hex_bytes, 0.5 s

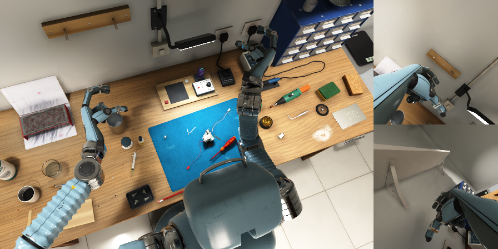R 274 750 610, -57 12 82, 81 -10 58, 72, tips 16 41 128, 26 130 127, 6 130 127, -9 63 72, -21 61 63. L -163 798 388, 74 23 63, 66 -7 -75, 72, tips 16 -41 128, 26 -130 127, 6 -130 127, -9 -63 73, -20 -61 63. Camera 1187, 7 93 36, 100 -8 0

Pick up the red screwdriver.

6AE86D82C8AD64C5BB9747FF8D37F58007AF7FF7FF7AF80080080080080080080064D7BE9F56BB66AA009927FF73680180086D7FF7FF86D800800800800800800800
